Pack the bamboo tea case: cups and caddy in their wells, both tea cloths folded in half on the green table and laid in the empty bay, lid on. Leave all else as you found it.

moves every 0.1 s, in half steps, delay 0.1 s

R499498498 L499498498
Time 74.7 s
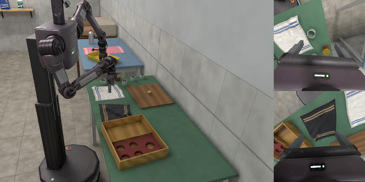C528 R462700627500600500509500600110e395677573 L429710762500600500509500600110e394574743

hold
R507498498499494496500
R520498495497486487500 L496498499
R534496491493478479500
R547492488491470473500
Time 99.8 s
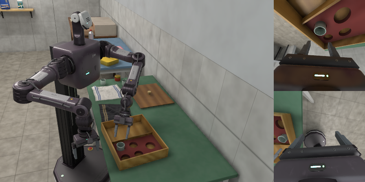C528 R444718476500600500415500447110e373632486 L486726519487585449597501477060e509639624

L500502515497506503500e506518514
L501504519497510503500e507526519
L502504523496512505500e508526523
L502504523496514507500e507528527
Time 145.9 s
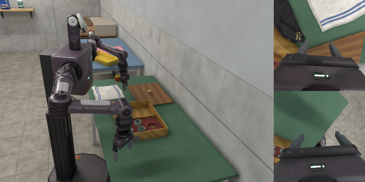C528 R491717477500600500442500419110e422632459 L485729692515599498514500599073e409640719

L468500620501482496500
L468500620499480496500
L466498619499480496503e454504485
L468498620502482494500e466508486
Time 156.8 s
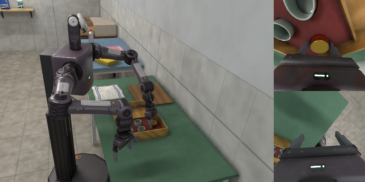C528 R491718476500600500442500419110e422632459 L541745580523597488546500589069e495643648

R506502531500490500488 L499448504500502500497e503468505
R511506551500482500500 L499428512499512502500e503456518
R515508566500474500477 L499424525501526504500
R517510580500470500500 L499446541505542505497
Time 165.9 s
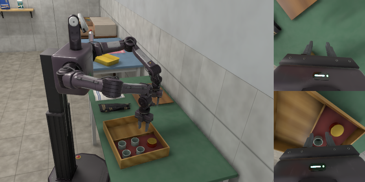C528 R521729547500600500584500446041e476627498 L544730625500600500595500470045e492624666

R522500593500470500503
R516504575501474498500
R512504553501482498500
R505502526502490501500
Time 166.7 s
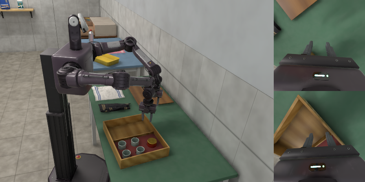C528 R528730571500600500596500471044e483629519 L544730625500600500595500470045e492624666

L498498501
R497500497
R495500495
hold
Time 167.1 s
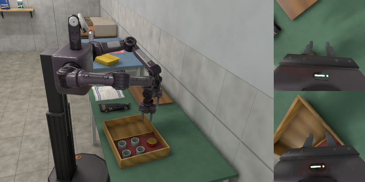C528 R527730571500600500596500471044e483629519 L544730625500600500595500470045e492624666

hold
R499498498
hold
B500501502
B498504509
B495510521
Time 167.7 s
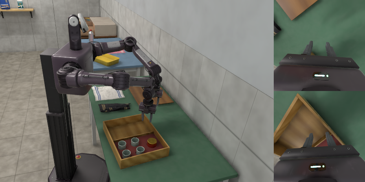C528 R528730571500600501596500471044e484629520 L544730626500600500596500471045e491624668

B492516534
B489521546
B487525556
B485529563
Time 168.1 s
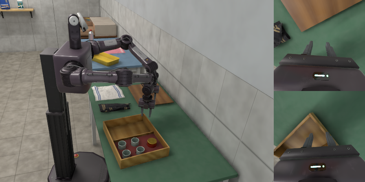C528 R526730594500600501598500483044e489629541 L536730650500600500598500482045e475624689

B484531569
B482533573
B482533575
B482533574
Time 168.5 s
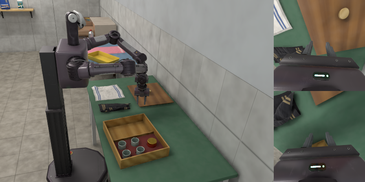C528 R515730636500600500600500504044e490629577 L513730693500600500600500503045e445624718

B482532571
B484530566
B486527560
B488523551
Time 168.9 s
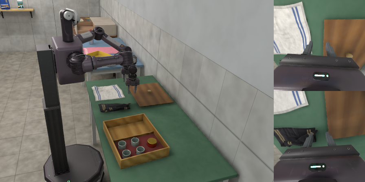C528 R495730675500600500597500526044e485629610 L481730730500600500597500525045e412624739

L502498494 B491518540
B494513529
B496507516
hold
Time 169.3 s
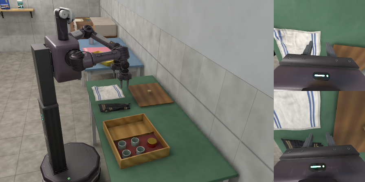C528 R482730693500600500593500536044e480629625 L462730746500600500593500536045e395624746

hold
hold
hold
hold
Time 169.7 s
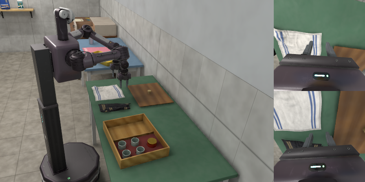C528 R483730692499600500593500536044e480629624 L462730745500600500593500536045e395625745

hold
hold
hold
hold
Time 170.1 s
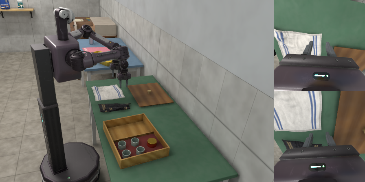C528 R482730693500600500593500537044e480629625 L461730746500600500593500536045e395624746

R501520496 L501520496e512524495
R501544496500502500500 L504542495e517548492
R502566494 L504564495e522554489
R502576494 L505574495
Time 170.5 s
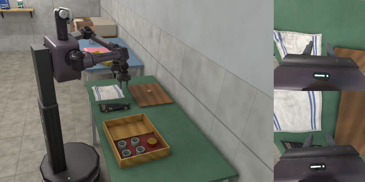C528 R483737693500600500593500536044e479634626 L462736745500600500593500536045e397632745

R502570494 L503572497
R499560496501502498500 L499560496
R499540498 L497540497
R499524498500500500460 L496524499501502498460
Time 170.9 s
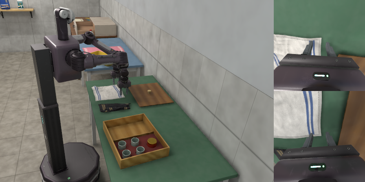C528 R483750692500600500594500535044e477641629 L463750745500600500593500536045e400639742

R499512498500500500460 L499510498501502498460
R499504498500500500460 L499504498500500500460
R499500498500500500462
L501500498500500500461
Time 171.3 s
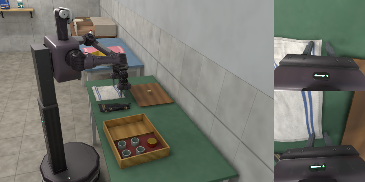C528 R483754692500600500594500535024e477644630 L463754745500600500594500535039e401642742

hold
hold
L498500499
hold
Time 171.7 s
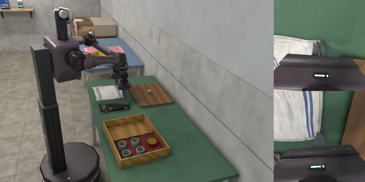C528 R483754692500600500594500535000e476644630 L463754745500600500594500535002e401642741

hold
hold
R499496496500500500540
R499494496500500500540
R501494498502500499540
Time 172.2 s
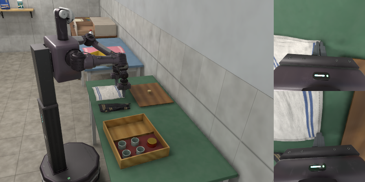C528 R483754692500600500594500535000e477643629 L463754745500600500594500535002e401642741

R500496500502500499540
R498498499500500500540
hold
R499498498
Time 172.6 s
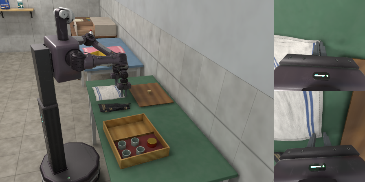C528 R483753692500600500594500535039e477643629 L463754745500600500594500535002e401642742

hold
hold
hold
R499482498
R499462498
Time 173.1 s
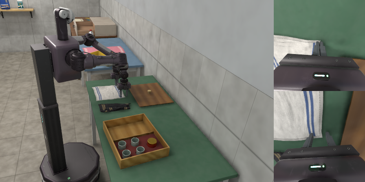C528 R483753692500600500594500535043e477642629 L463754745500600500594500535002e401642742

R501442498
R499434498
R498440499
R499458498
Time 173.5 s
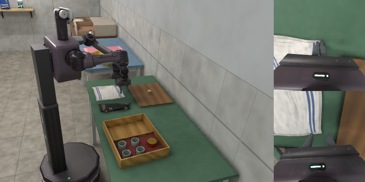C528 R483740692500600500594500535043e479634626 L463754745500600500594500535002e401642742

R499478498
hold
hold
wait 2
R500518500
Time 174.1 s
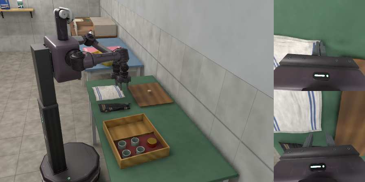C528 R483736692500600500594500535043e480633625 L463754745500600500594500535002e401642742

R500536500
R500550500
R500556500
R499552498
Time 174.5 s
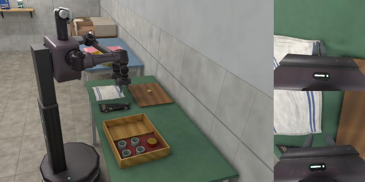C528 R483745692500600500594500535043e478639628 L463754745500600500594500535002e401642742

R499540498
R499528498
R499518498500500500460
R499510498500500500460
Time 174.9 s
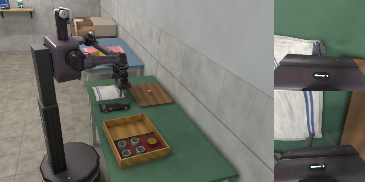C528 R483753692500600500594500535043e476644630 L463754745500600500594500535002e401642742

R499504498500500500460
hold
R501502498501500498461
hold
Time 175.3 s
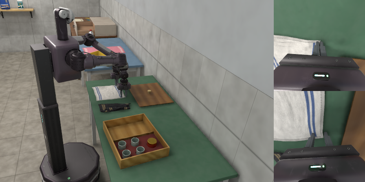C528 R482754692499600500594501535025e476644630 L463754745500600500594500535002e401642742

hold
hold
hold
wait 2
R502478499 L498476499
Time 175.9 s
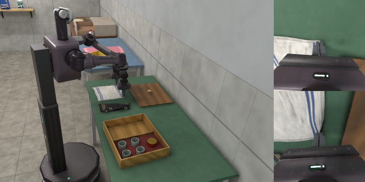C528 R483754692500600500594500535002e476644630 L463754745500600500594500535002e401642741

R502452499 L498450499
R501422498 L501422498
R499404496 L501404496
R501392496 L501392496e493438502
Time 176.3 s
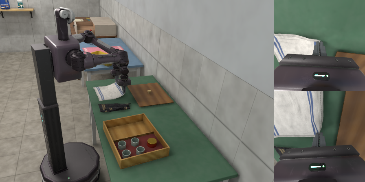C528 R484739693501600500594499535002e479634626 L464739745500600500594500535002e397633745

R501390498 L501392498
R504390499 L502390501
R504392499e493436496 L504390501
R502392501e484422500 L504392499
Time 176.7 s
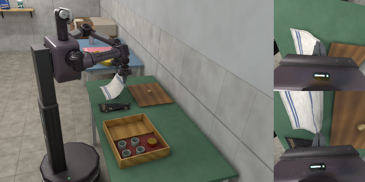C528 R484718693500600500594500535002e480625623 L464717746500600500594500535002e394622746

R502392501e475416501 L502392499
R502390499e471422500 L502390499e502444478
R501396498e466428501 L501394498e504438470
R493422494e473448499 L491422493e499448475
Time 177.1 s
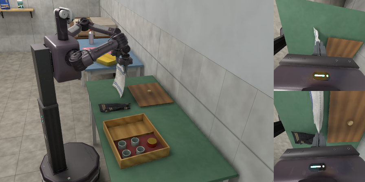C528 R485691693500600500594500535002e474602621 L465691746500600500594500535002e391605742

R482458489e488474497 L482460491e489466489
R470508487 L470508487e483492508
R461546485 L461546485
R449562482 L449562482
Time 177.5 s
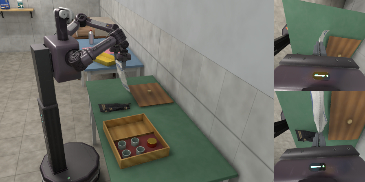C528 R479691691500600500594500535002e474601619 L459691744500600500594500535002e386602744

R438556476 L438556476
R423544470 L424544468
R413536463 L410536464
R407532461 L406532463
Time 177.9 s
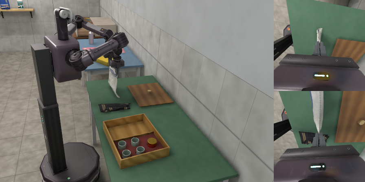C528 R463702685501600500594500535002e477605617 L443702738500600500594500535002e374607751

R408532464 L408530464
R408532466 L408530464
R410534464e495516524 L408534464
R414540465e494520529 L414540465
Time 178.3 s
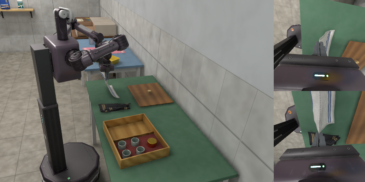C528 R443709678501600500594500535002e477609620 L423709730500600500594500535002e359612756

R422550468e494530536 L423548470
R441562475 L441562475
R459572482 L459574482e490556512
R475570487e499558525 L474568489e499556510
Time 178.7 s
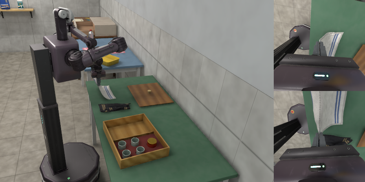C528 R429723672500600500594500535002e476617628 L409723725500600500594500535002e353621759

R486554492e502550515 L483552493e498542506
R491528493 L491528493
R495508495 L495508495
hold
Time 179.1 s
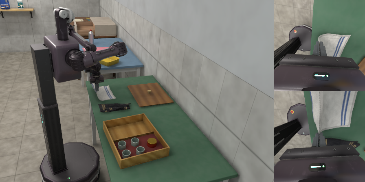C528 R427730671500600500594500535002e476624630 L407730724500600500594500535002e352627760

hold
R501498498
hold
R502498499 L501498496
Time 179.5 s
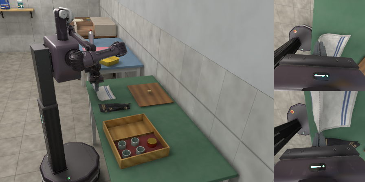C528 R427730671500600500594500535002e476624630 L407730724500600500594500535002e352627760

L503498497
hold
hold
hold
R502500499 L502498499
